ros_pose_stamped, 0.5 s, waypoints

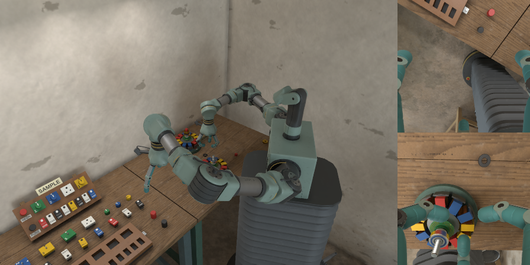R 431 -312 137, 0 1 -100, -86 -52 0, 41, tips 0 -29 132, 25 14 132, -25 14 132. L 489 261 381, 0 0 -100, 50 -86 0, 142, tips 0 82 147, 71 -41 147, -71 -41 147. Base. Camera 145 1078 1159, 20 -81 -55, -97 -23 -2
right_pose: {position: {x: 0.4312, y: -0.3120, z: 0.1371}, orientation: {x: -0.871, y: 0.492, z: 0.003, w: 0.001}}
right_gripper: {position: 0.0414}
right_thumb: {thumb_x: 0.0000, thumb_y: -0.0288, thumb_z: 0.1321}
right_index: {index_x: 0.0247, index_y: 0.0143, index_z: 0.1320}
right_middle: {middle_x: -0.0249, middle_y: 0.0144, middle_z: 0.1325}
left_pose: {position: {x: 0.4892, y: 0.2615, z: 0.3808}, orientation: {x: 0.965, y: 0.261, z: -0.001, w: 0.002}}
left_gripper: {position: 0.1421}
left_thumb: {thumb_x: 0.0000, thumb_y: 0.0820, thumb_z: 0.1466}
left_index: {index_x: 0.0711, index_y: -0.0410, index_z: 0.1465}
left_middle: {middle_x: -0.0711, middle_y: -0.0410, middle_z: 0.1465}
base: {forward: 0.0000, left: 0.0000, turn_left: 0.000}

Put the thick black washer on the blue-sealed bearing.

right_pose: {position: {x: 0.4695, y: -0.3881, z: 0.0343}, orientation: {x: -0.871, y: 0.491, z: -0.001, w: 0.000}}
right_gripper: {position: 0.0419}
right_thumb: {thumb_x: 0.0000, thumb_y: -0.0287, thumb_z: 0.1321}
right_index: {index_x: 0.0250, index_y: 0.0146, index_z: 0.1321}
right_middle: {middle_x: -0.0253, middle_y: 0.0148, middle_z: 0.1327}
left_pose: {position: {x: 0.4894, y: 0.2616, z: 0.3805}, orientation: {x: 0.965, y: 0.261, z: -0.001, w: 0.002}}
